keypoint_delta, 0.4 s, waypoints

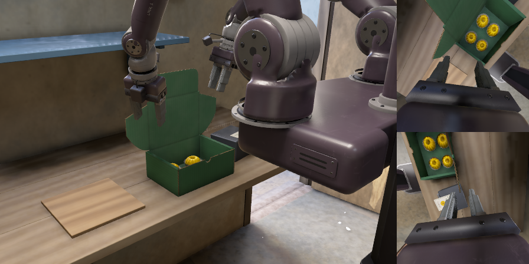R 62 301 1202, -28 95 -11, -65 -10 75, 30. L -128 320 941, 2 94 34, 91 11 -39, 60. Base. Camera 538, 0 36 93, 100 0 0

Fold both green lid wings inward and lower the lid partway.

R499500501 L435478520506501466546504506
